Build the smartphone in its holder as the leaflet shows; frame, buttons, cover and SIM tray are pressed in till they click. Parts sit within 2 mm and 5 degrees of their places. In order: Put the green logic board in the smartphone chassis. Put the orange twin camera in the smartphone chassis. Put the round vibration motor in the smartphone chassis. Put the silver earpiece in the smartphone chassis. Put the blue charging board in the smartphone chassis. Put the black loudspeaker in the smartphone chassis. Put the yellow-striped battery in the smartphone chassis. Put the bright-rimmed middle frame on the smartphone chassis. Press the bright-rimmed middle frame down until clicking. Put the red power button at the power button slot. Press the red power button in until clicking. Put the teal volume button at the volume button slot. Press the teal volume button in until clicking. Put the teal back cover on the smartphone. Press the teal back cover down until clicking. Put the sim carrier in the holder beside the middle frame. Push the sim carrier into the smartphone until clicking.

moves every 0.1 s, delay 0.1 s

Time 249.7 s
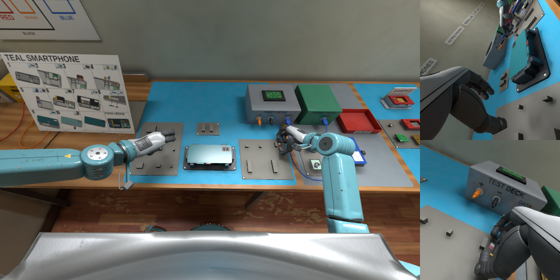C558 R570646334467594502507501600020t517522606i517572608m507543574e578611238 L459629324509586550419536454051t515486625i521420625m504420626e377559265 E500558

R501499501500502493500e501500500
R501499500500502493500
R502500500500502493500e505498499
R500499500500501494500
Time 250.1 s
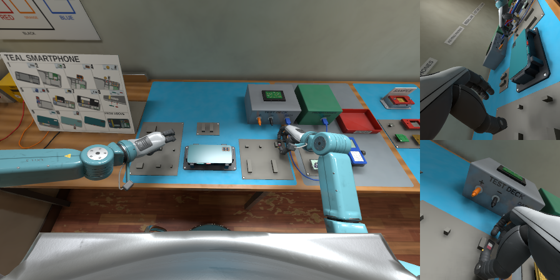C558 R571646334476597502510500599020t517522606i517572608m507543574e578611238 L459629324509586550419536454051t515486625i521420625m504420626e377559265 E500558

R501499500500501494500
R501500500500502493500
R501500501500502493500
R500499501500502493500
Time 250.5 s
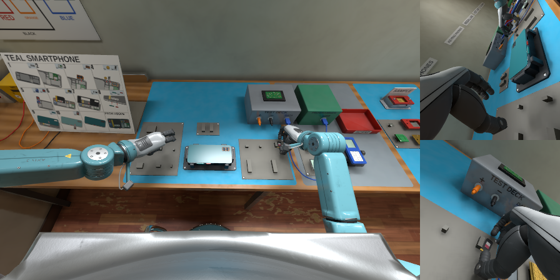C558 R571646334484599503512499599020t517522606i517572608m507543574e578611238 L459629324509586550419536454051t515486625i521420625m504420626e377559265 E500558

R501499501500502494500
R501499500500502494500e500500501
R501500500500501494500
R501500500500501495500
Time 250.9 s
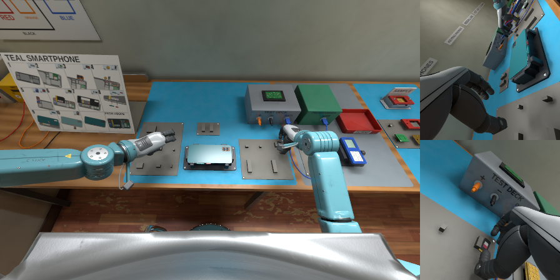C558 R572646335495600503515498599020t517522606i517572608m507543574e577611238 L459629324509586550419536454051t515486625i521420625m504420626e377559265 E500558

R500500501500501497500
R500500501500501498500
R500500500
hold
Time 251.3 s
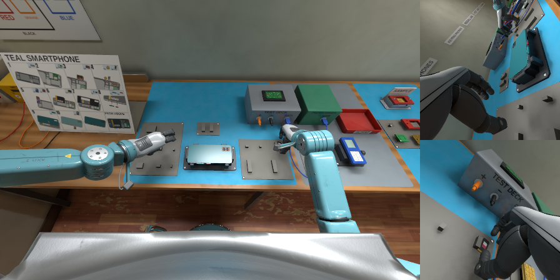C558 R572645335500600503516497599020t517522606i517572608m507543574e576611239 L459629324509586550419536454051t515486625i521420625m504420626e377559265 E500558

hold
R501505500
R501509500e505499500
R501509500499501500500e506499500
